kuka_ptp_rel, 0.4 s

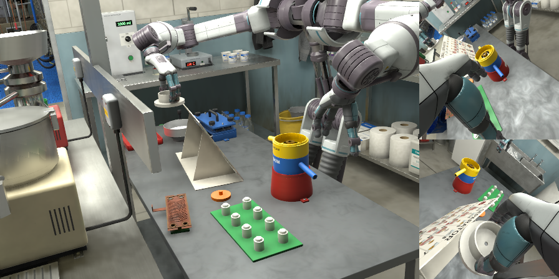R joints 89 44 -74 99 107 -71 -47, 638 -76 324, 0 0 -100, -14 99 0, 77, tips 22 6 153, 30 104 155, 6 104 154. L joints 117 93 -109 84 125 -97 -108, 425 682 305, 0 0 -100, 17 99 0, 119, tips 21 22 147, 30 -137 149, 5 -138 150. Torso joints 543. Base. Camera 1121 1533 716, -35 -88 -34, -91 40 -9

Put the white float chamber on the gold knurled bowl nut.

R: PTP_REL {A1 0.87, A2 -4.46, A3 -2.09, A4 6.75, A5 -4.84, A6 4.12, A7 11.32}
R: GRIP(62.6)
L: PTP_REL {A1 -0.10, A2 -0.04, A3 -0.11, A4 -0.04, A5 0.01, A6 0.07, A7 -0.05}
